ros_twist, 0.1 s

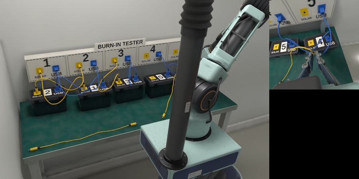R 496 -362 169, 54 5 -84, 12 -99 2, 10. Camera -530 473 795, 78 -35 -52, -39 -92 4

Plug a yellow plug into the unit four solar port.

twist: {linear: {x: 0.180, y: 0.043, z: -0.022}, angular: {x: 0.00, y: 0.00, z: 0.00}}
gripper: {position: 0.000}
